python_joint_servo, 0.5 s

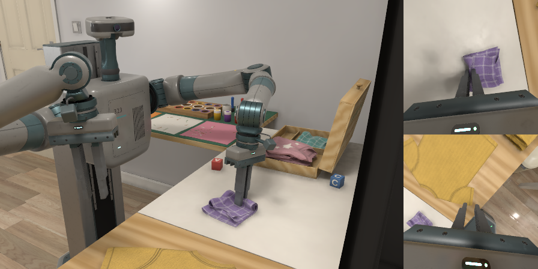R joints 125 76 -93 119 -70 110 -74, 434 -445 182, 8 0 -100, -86 -50 -7, 24. L joints 103 11 -100 89 -74 76 60, 598 -61 18, -3 -13 -99, -25 -96 13, 8. Torso joints 466. Base. Camera 980 -897 549, -49 80 -33, 85 52 -1
right.servo_j([2.189, 1.329, -1.618, 2.071, -1.217, 1.913, -1.296])
right.gripper.move(0.024)
left.servo_j([1.790, 0.196, -1.738, 1.546, -1.293, 1.333, 1.052])
left.gripper.move(0.008)
torso.move(0.466)
base.move(0.000, 0.000, 0.000)

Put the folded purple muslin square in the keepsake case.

right.servo_j([2.189, 1.329, -1.618, 2.070, -1.217, 1.914, -1.296])
left.servo_j([1.794, 0.188, -1.732, 1.541, -1.286, 1.336, 1.056])
left.gripper.move(0.007)
